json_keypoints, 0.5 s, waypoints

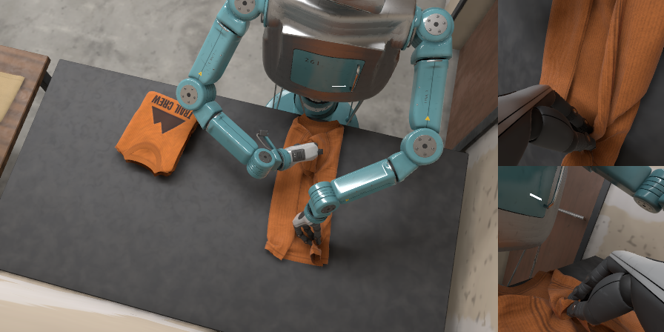R 308 9 36, -48 25 -84, -16 92 37, 0, tips 14 37 125, 21 49 125, 4 47 124. L 591 63 31, 48 46 -74, 7 83 56, 0, tips 15 -37 126, 21 -53 126, 5 -53 126. Base. Camera 876 -43 1528, -30 -8 -95, -21 98 -2
{"right": {"points": [365.4, -21.0, 136.6, 309.2, 0.3, 32.2, 306.1, 18.6, 39.6], "thumb": [13.8, 36.7, 125.1], "index": [21.5, 48.8, 125.1], "middle": [3.7, 46.6, 124.4]}, "left": {"points": [533.6, 8.1, 120.2, 592.2, 71.9, 36.5, 590.7, 55.1, 25.1], "thumb": [14.9, -37.2, 126.3], "index": [21.3, -52.6, 126.3], "middle": [4.6, -52.6, 126.2]}, "base": [0.0, 0.0, 0.000]}

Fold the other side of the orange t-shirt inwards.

{"right": {"points": [361.6, -4.0, 159.8, 308.8, 15.6, 53.4, 305.9, 34.4, 60.2], "thumb": [17.0, 56.5, 118.3], "index": [19.6, 35.8, 119.5], "middle": [4.2, 43.4, 122.8]}, "left": {"points": [533.7, 8.1, 120.2, 592.3, 71.7, 36.5, 590.8, 55.2, 25.3], "thumb": [16.7, -60.6, 118.3], "index": [19.6, -38.3, 120.9], "middle": [4.8, -45.9, 123.0]}, "base": [-0.2, 0.0, 0.000]}
